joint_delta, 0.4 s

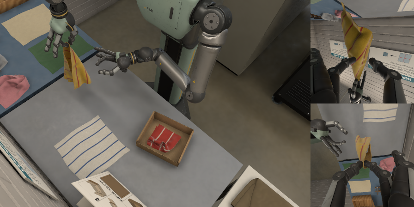R joints 140 31 -123 105 -76 39 164, 503 -188 404, 0 0 -100, 99 -13 0, 0, tips 0 -6 145, 23 78 145, 0 10 148, -23 87 141. L joints 26 17 -102 120 74 -27 -92, 418 -118 219, 86 -50 -7, 50 86 1, 30, tips 0 25 145, 23 -101 131, 0 -23 147, -23 -102 129. Torso joints 790. Base. Camera 903 499 1202, -44 -26 -86, -62 78 8

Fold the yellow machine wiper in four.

Rt500517491i500501500m500471485r500502499 L500500500500500500500499t500500500i500497497m500500500r500500500 B500500500
